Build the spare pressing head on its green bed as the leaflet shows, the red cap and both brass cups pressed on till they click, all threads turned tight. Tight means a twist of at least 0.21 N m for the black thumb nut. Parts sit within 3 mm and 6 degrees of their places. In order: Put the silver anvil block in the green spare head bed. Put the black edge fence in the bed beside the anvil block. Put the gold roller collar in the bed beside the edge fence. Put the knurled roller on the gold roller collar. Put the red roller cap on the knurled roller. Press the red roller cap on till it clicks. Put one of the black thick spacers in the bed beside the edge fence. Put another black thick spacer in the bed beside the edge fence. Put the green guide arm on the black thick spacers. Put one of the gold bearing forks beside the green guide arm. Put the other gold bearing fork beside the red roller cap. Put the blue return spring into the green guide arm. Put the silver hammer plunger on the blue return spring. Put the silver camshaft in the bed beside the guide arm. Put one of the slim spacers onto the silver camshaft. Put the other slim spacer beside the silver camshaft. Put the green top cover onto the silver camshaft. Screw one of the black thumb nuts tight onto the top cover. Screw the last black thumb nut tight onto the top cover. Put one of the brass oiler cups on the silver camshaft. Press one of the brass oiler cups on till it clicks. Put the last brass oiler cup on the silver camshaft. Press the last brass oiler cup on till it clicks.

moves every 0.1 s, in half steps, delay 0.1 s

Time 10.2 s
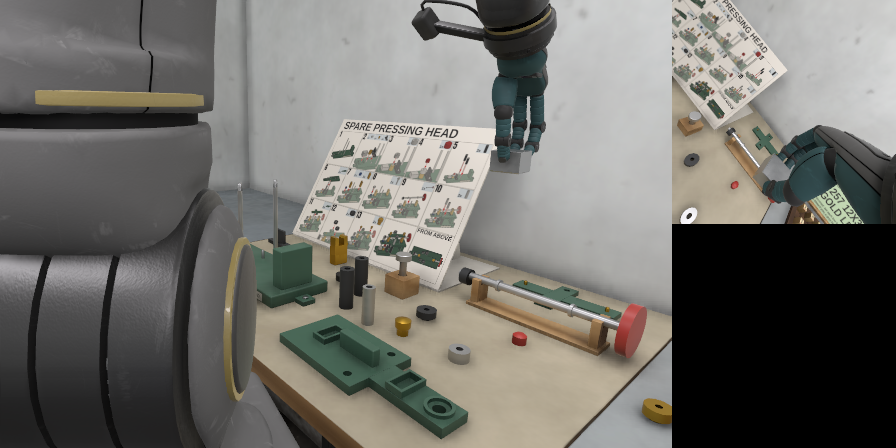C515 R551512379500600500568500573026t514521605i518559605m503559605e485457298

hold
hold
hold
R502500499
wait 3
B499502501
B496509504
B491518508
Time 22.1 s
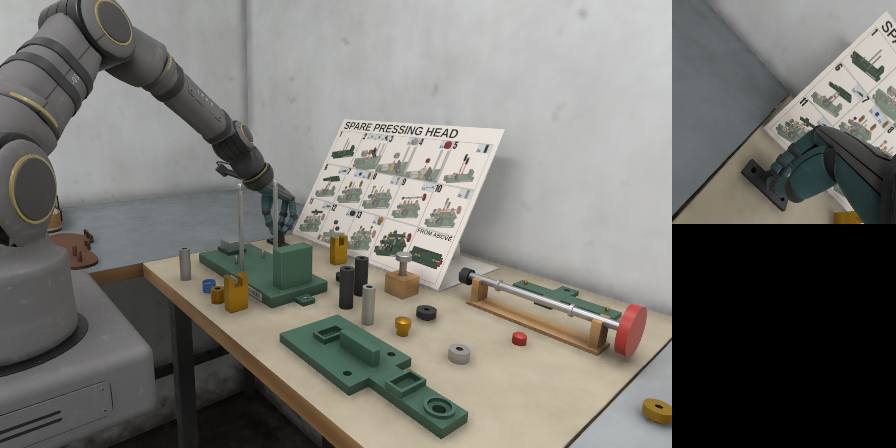C515 R472566485500600500580500560006t513527604i518544606m503546606e421481406

Rt500505499i500494499m500499499
Rt501509497i499491497m500498498
Rt501512496i499491496m500497497
hold
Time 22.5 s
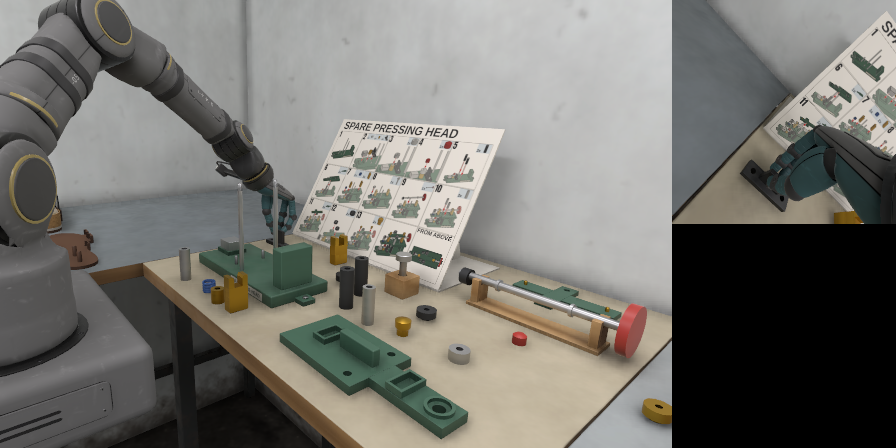C515 R472566485500600500580500560003t513528605i518543606m503545605e421481406

Rt501512496i499491497m500496498
hold
hold
hold
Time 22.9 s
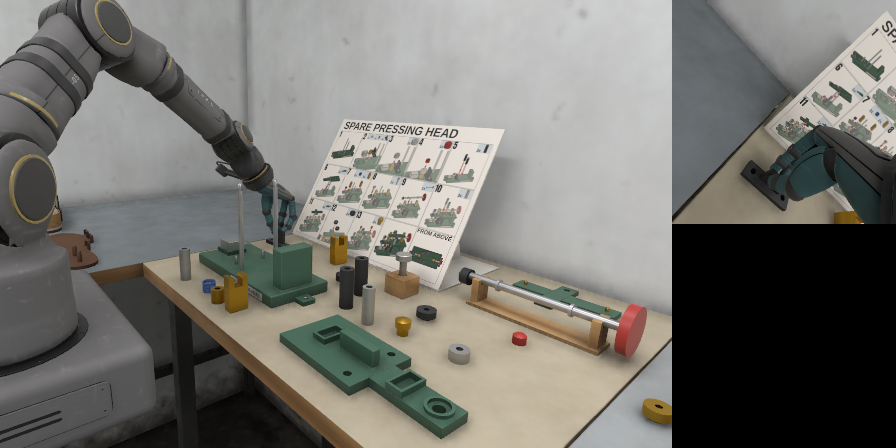C515 R472567485500600500580500560002t512529604i518543606m503544605e421481406

hold
R498482497501506502500
R491462493501514502500
R466446483500534500500
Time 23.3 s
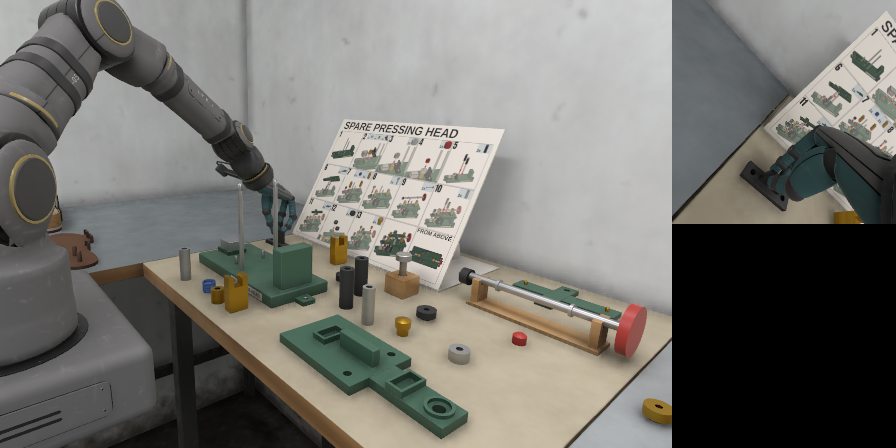C515 R471566485500600500580500560002t512529604i518542605m503544605e421481406

R438440470500554500500
R408440455500572500500
R393440441500584500500
R402438421499590498500
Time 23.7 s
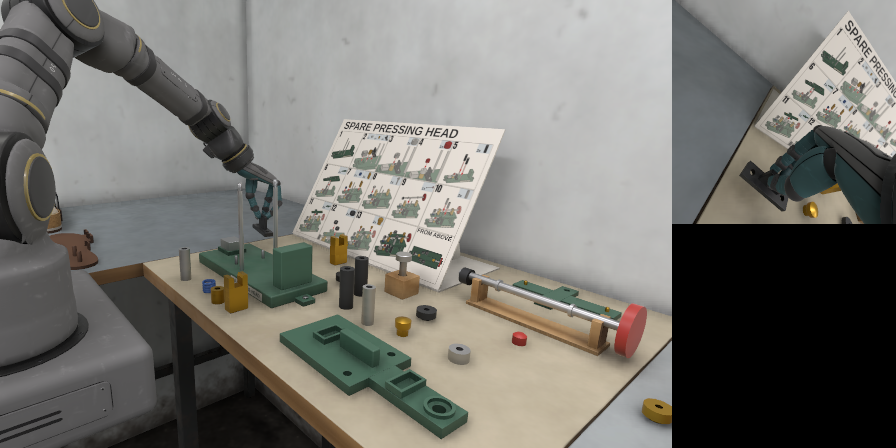C515 R462556481499600501594501534002t512529604i518542605m503544605e411478402

R428434406499592498500
R485434393498592501500
R540440390498592501500
R582454391498594501500
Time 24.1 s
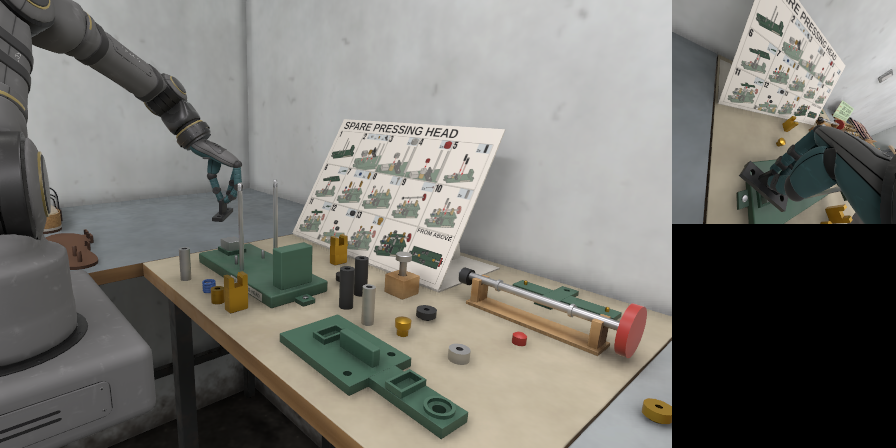C515 R448545465500600501598500479002t512529604i518542605m503544605e401474396

R597474401498590501500
R579526425498572501500
R551576453498550501500
R524596478497526499500
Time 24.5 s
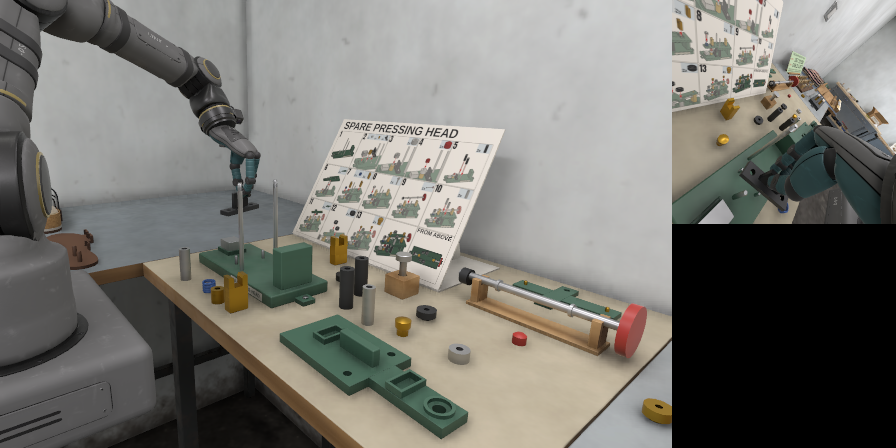C515 R464543447500600501571501429002t512529604i518542605m503544605e407474398

R509582492
R502548496500504500500
R501520497
hold
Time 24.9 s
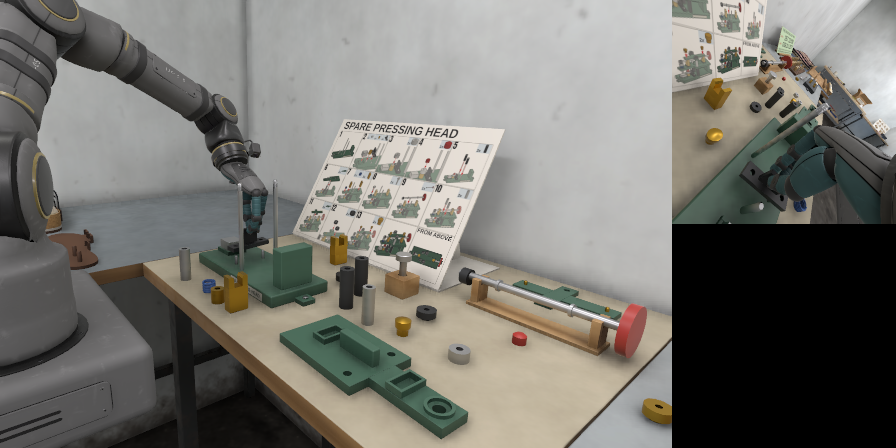C515 R465556445500600500565500424002t512529604i518542605m503544605e407479402

hold
hold
R503498498500502500500
R505498497500506500500t502513496m501497500
R504498495500508500500
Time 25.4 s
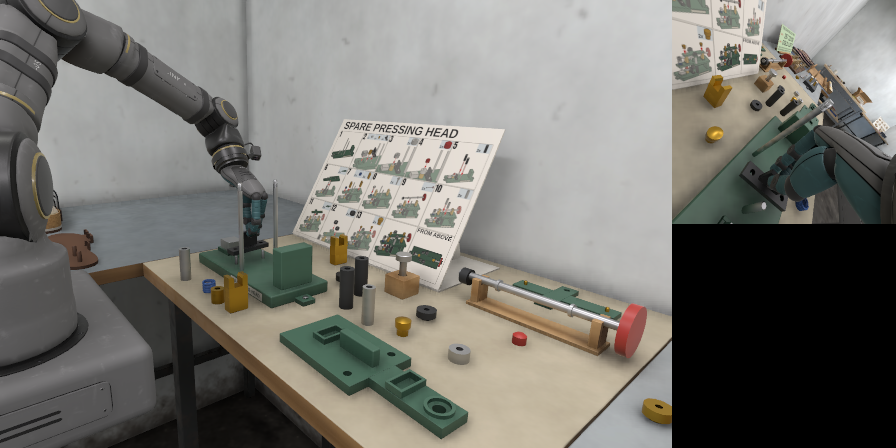C515 R466556445500600500563500423002t512529604i518542605m503544605e408479403

R504498495500510500500
R504498495500508500500
R505498497500508500500
R505498497
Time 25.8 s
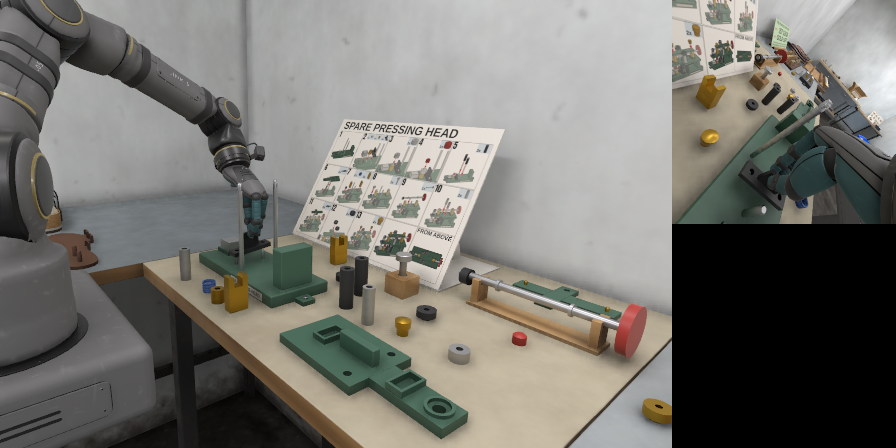C515 R466556445500600500559500420002t512529604i518542605m504544606e408479403

Rm500496498
hold
R501498497
hold
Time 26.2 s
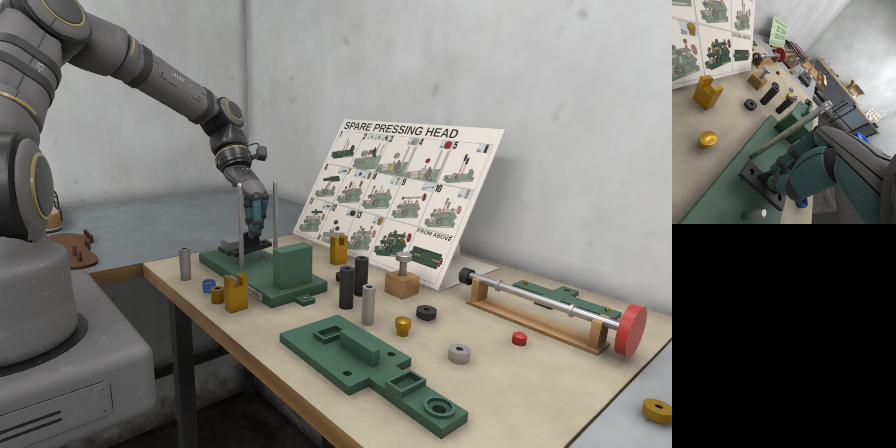C515 R466556444500600500558500419002t512529604i518542605m504544606e408480404

hold
R502498499498502501500
R500498500495504503500
R500500500490504503500
R500504500
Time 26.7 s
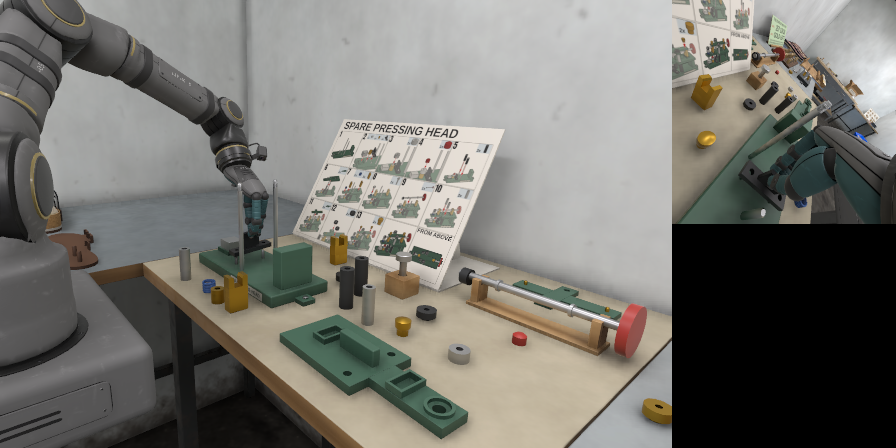C515 R466556444500600499557499418002t512529604i518542605m504544606e409480404

R502506499496502500500
R502506499
R502506499
R502506499
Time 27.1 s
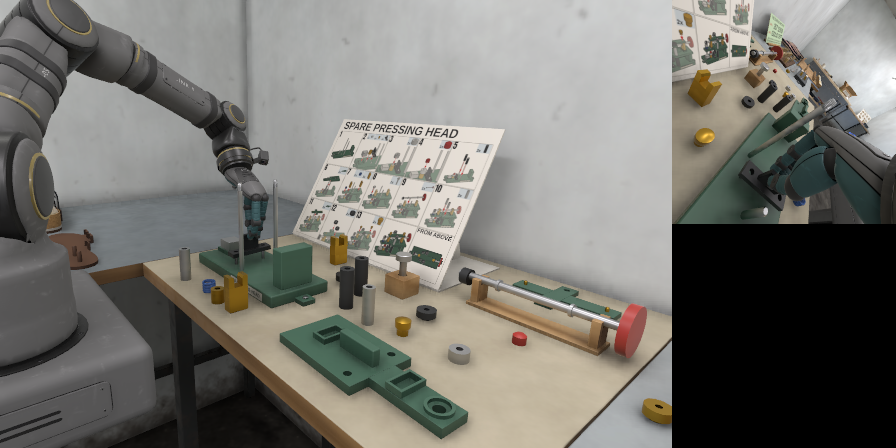C515 R466557444499600495556496417002t512529604i518542605m504544606e409482406

R502508499
R502508499
R501510497t503513495m500496497
R501512497
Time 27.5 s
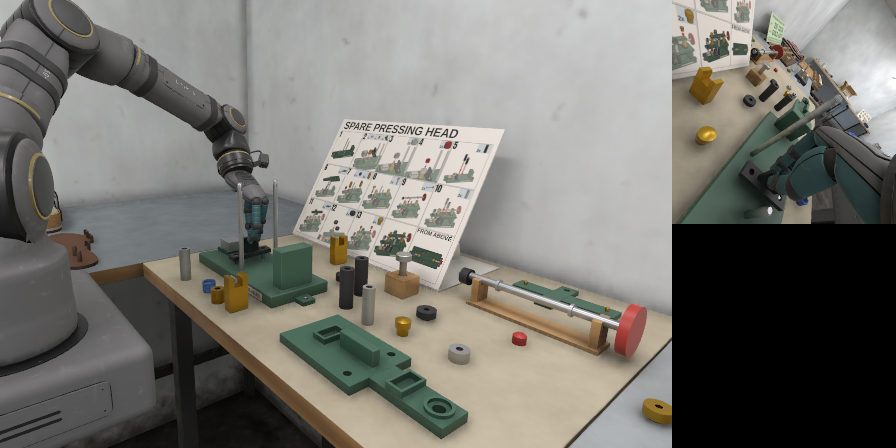C515 R466559444499600495556497417002t512529604i518542605m504544606e409483406

R502512499
R502508499
hold
hold
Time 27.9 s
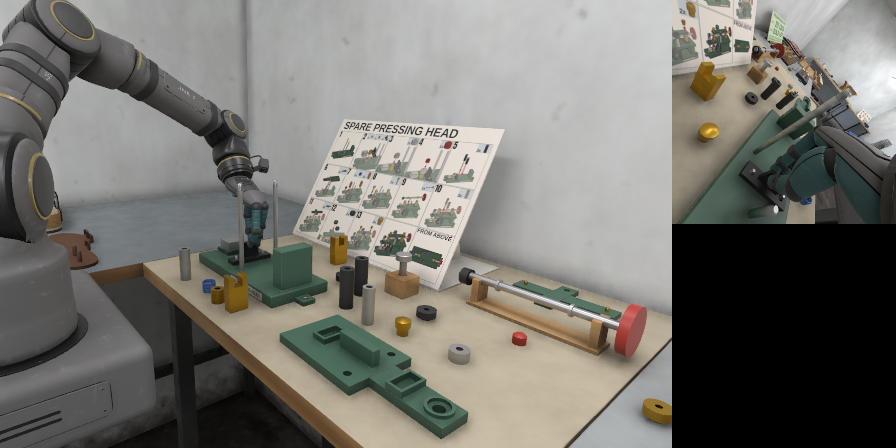C515 R466561444499600495556496417002t513529604i518542605m503544605e409484407

hold
Rt502508498i500495498m500498499
Rt500501500i500499500m500499500
Rt500499500i500501500m500501500
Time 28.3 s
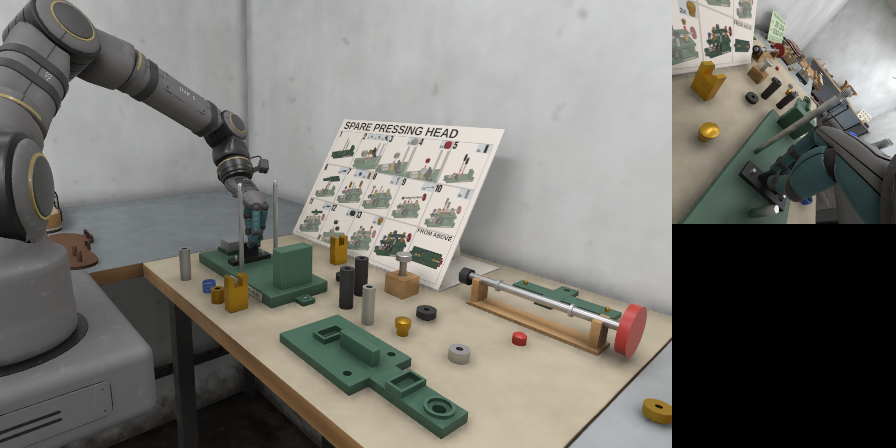C515 R466561444499600495556497417002t513528604i518542605m503544605e409484407

R502494499t500499500i500502501m500502500
R502478499t500499500i500503501m500503500
R502454499t500499500i500504501m500503500
R502422499t500494499i499512500m500509500
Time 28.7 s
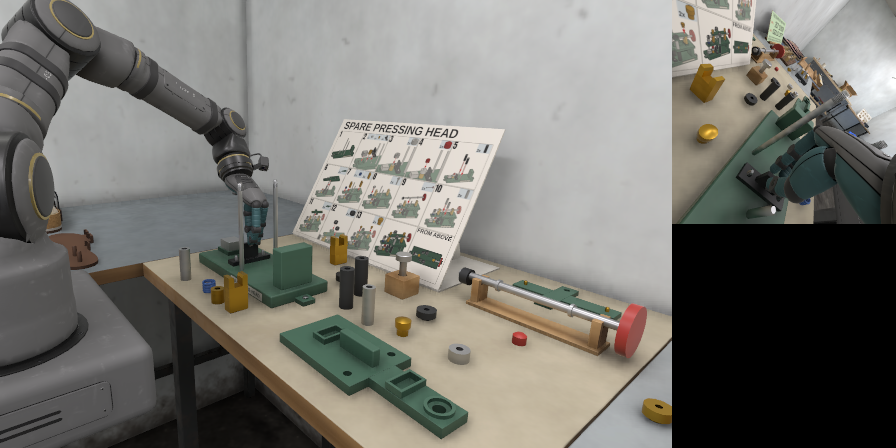C515 R466559444499600495556497417006t512526605i518543606m503546605e409483407

R500396500500496500500t500488500i500518500m500514500
R498378501500484500500t500488500i500518499m500514500
R497374502500466500500t500493500i500511499
R495374508501444502500t500499500
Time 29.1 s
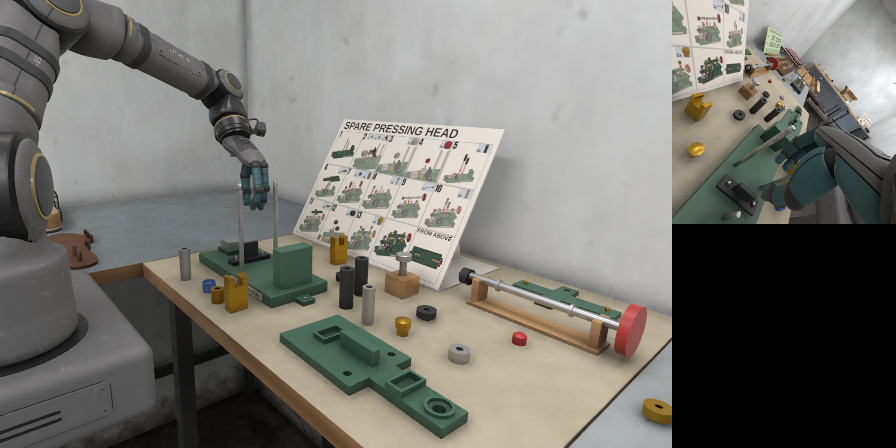C515 R466540445499600496561497421032t512515604i518560606m503560605e409477401

R491382512501428502500i500501500
R480402528503420501500
R468432544502418499500
R468482544502428499500
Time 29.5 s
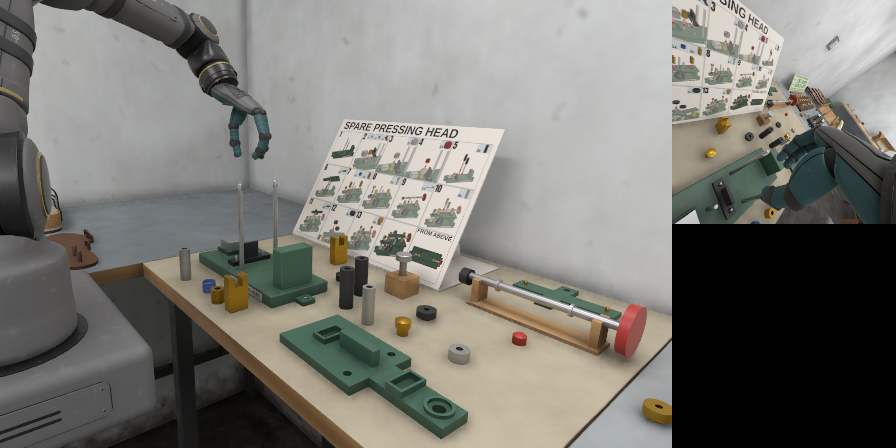C515 R462519450501600497592498460035t512515604i517563606m503562605e409465386

R475522536501442502500
R487532517501464502500
R495518508
hold
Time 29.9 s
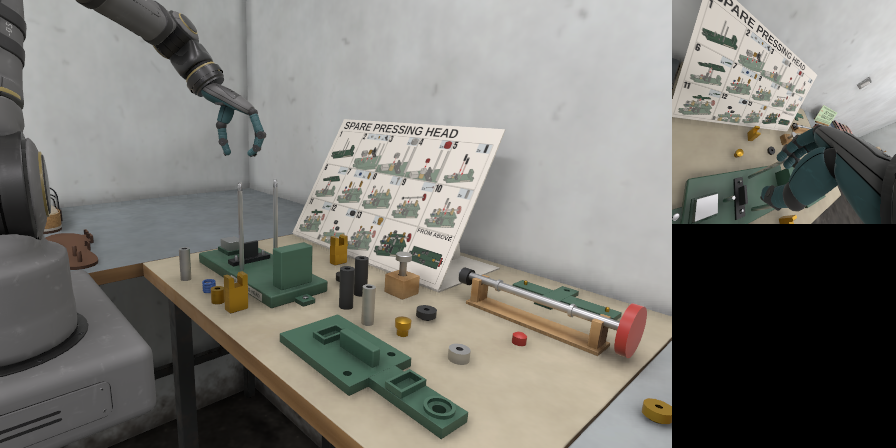C515 R458522454501600497599498486034t512515604i517563606m503562605e409463382

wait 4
R503500498
hold
hold
R503500498
hold
hold
B498497500
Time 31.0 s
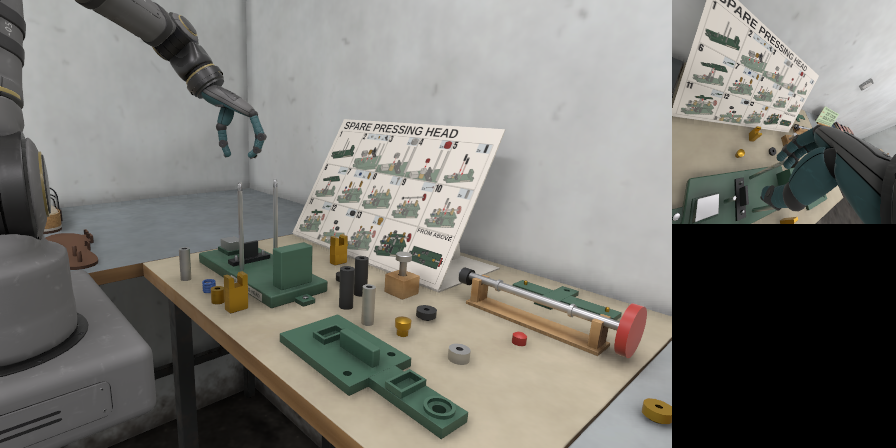C515 R459523454501600498599499486034t512516604i517563606m503562605e409463382

B493489500
B485478500
B477466500
B470457500
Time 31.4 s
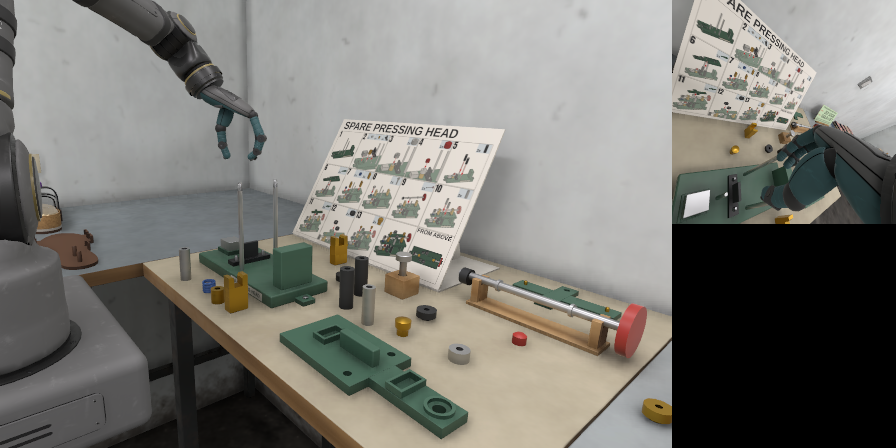C515 R460523445501600498599499486034t512516604i517563606m503562605e411463372

B466451499
B465448499
B465448500
B468451500
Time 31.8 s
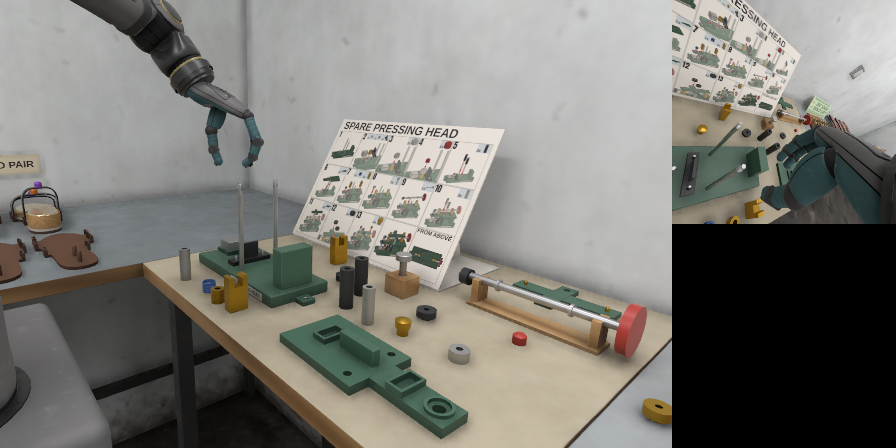C515 R462522422501600498599499486034t512516604i517563606m503562605e413463353

B472458500
B478467500
B485478500
B493490500
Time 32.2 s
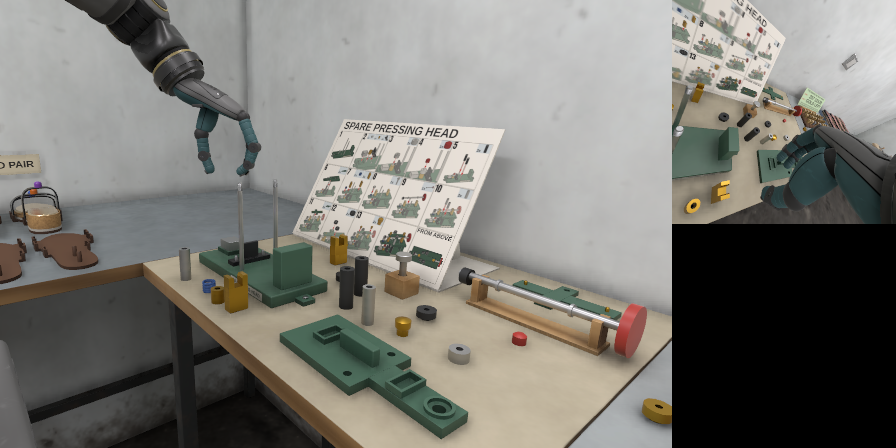C515 R465522401501600498599499486034t512516604i517563606m503562605e416463329

hold
hold
hold
hold
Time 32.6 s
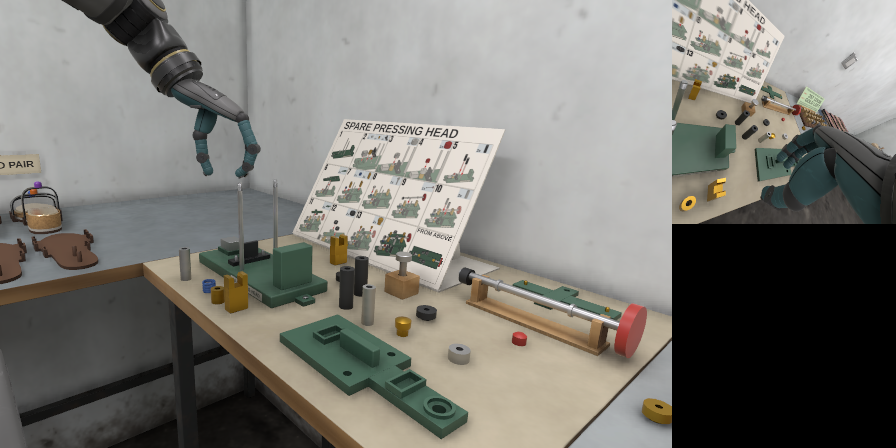C515 R465523401501600498599498486034t512516604i517563606m503562605e416463328

R497522507500484500500
R490550518501464502500
R481584527501440502500
R477608532503426501500
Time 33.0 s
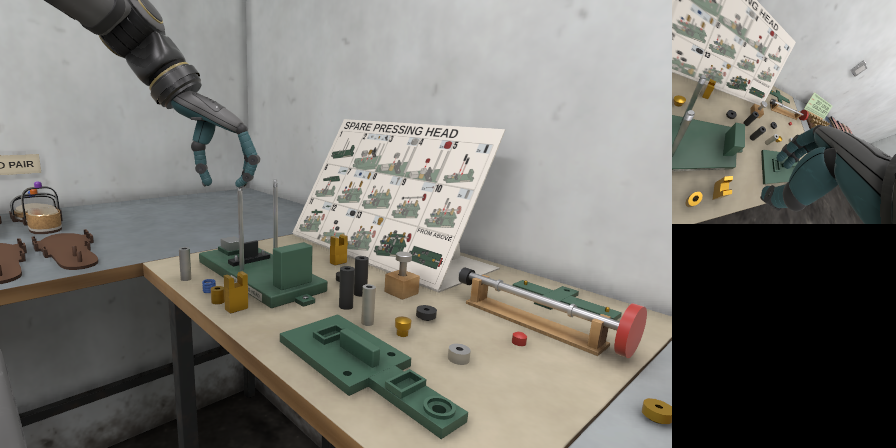C515 R464528403501600498600499500034t512516604i517563606m503562605e416463328

R476624533503418501500
R476626530502418503500
R480612526502428503500
R488588519502442503500
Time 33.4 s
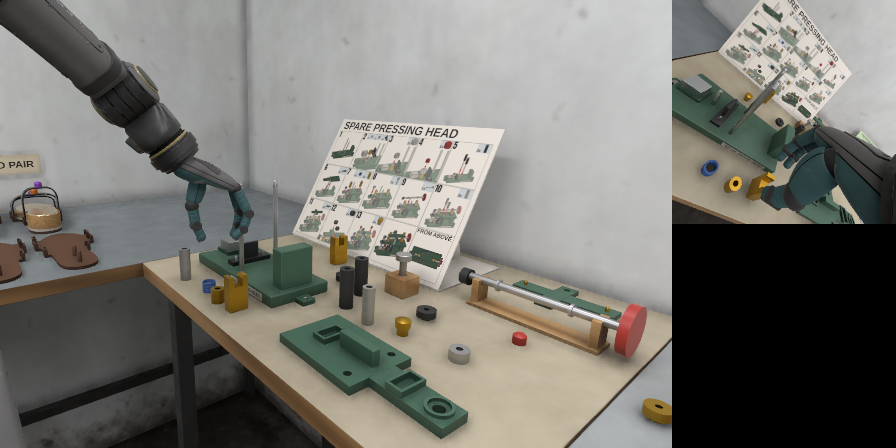C515 R459550409501600499588500547034t512516604i517563606m503562605e416463329

R494554510501464502500
R499524503
hold
hold
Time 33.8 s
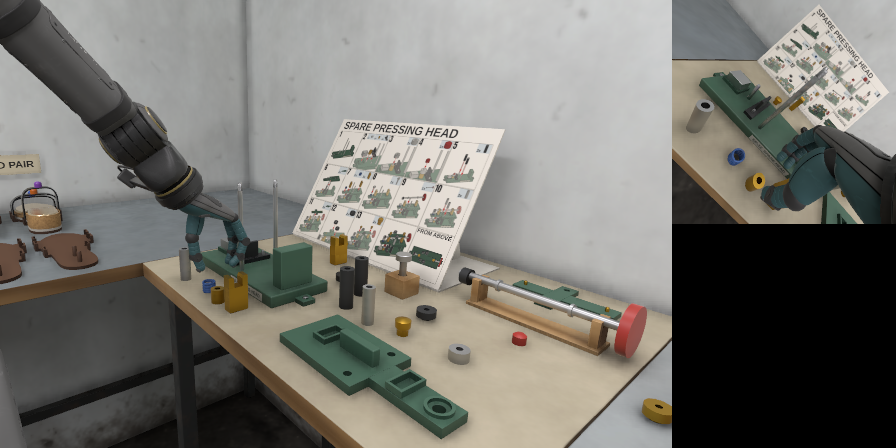C515 R458559411500600499576500565034t512516604i517563606m503562605e416465333

hold
R502520499501500502500
R503542501
R504556500
R503552498
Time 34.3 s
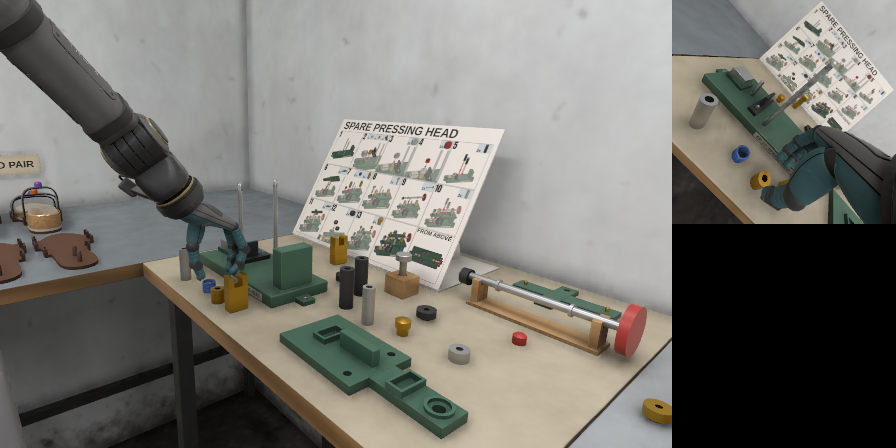C515 R458564411500600500576500565034t512516604i517563606m503562605e416467335

R502536499
R502522499
hold
hold
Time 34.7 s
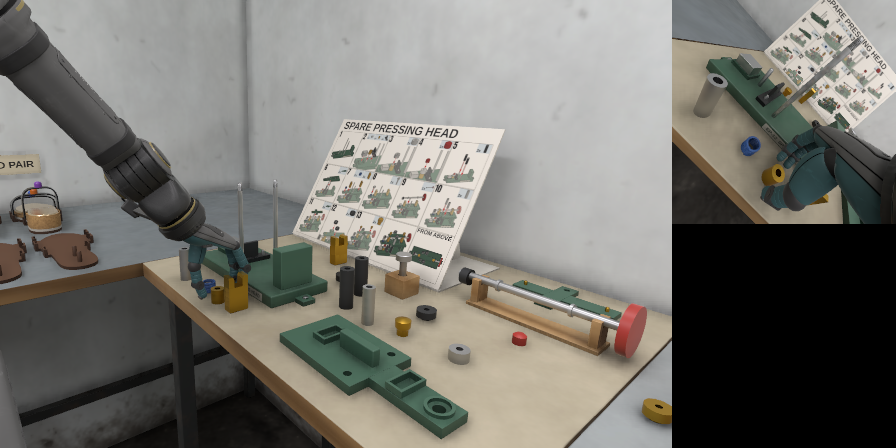C515 R458570411500600500576500565034t512516604i517563606m503562605e414470340

hold
Rt501507500i500494500m500494500
Rt501512500i500490500m500489500
hold
hold
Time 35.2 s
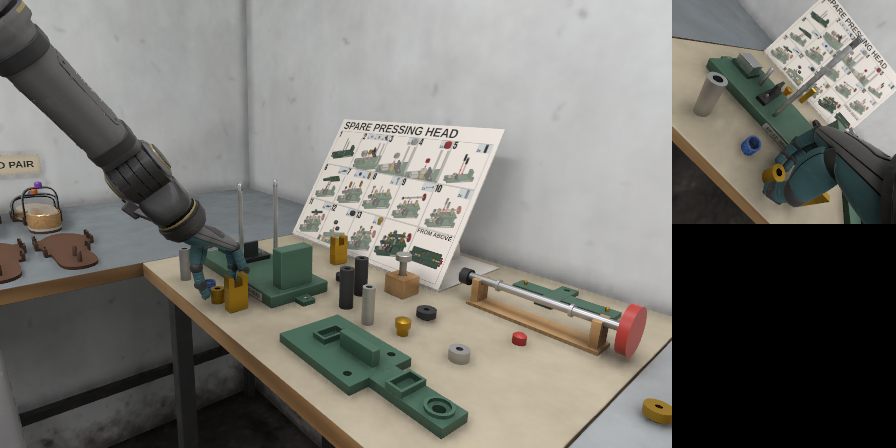C515 R458570411500600500576500565020t513523605i517556606m503555605e413470340

Ri500497500
Rt501504500i500496499m500498500
Rt501506499i501495498m501497500
Rt501508499i501494498m501496500
